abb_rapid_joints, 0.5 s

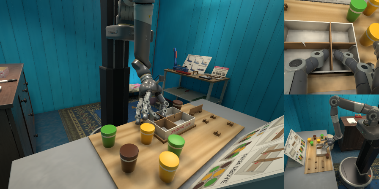R joints 28 73 7 124 153 73 -128, 546 -142 56, 71 -14 -69, -12 -99 8, 9, tips 0 -18 175, 30 100 174, 0 15 177, -30 100 174. Torso joints 925. Base. Camera 880 -559 341, -70 63 -34, 65 76 8
MoveAbsJ [28.2,72.7,6.9,124.3,153.1,72.6,-128.2], vmax, fine, tool0;
g_MoveTo 9.0;
Set_thumb [0.0,-17.6,175.2];
Set_index [30.3,100.5,173.7];
Set_middle [0.0,14.7,177.3];
Set_ring [-30.3,99.9,173.9];
Set_torso [925.1];
Set_base [0.0,0.0,0.0];

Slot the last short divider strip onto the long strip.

MoveAbsJ [29.2,61.1,7.8,130.9,150.4,61.9,-126.9], vmax, fine, tool0;
g_MoveTo 16.1;
Set_thumb [0.0,-20.8,176.2];
Set_index [30.3,124.5,157.4];
Set_middle [0.0,18.6,178.3];
Set_ring [-30.3,124.3,157.2];
Set_base [0.2,0.0,0.0];
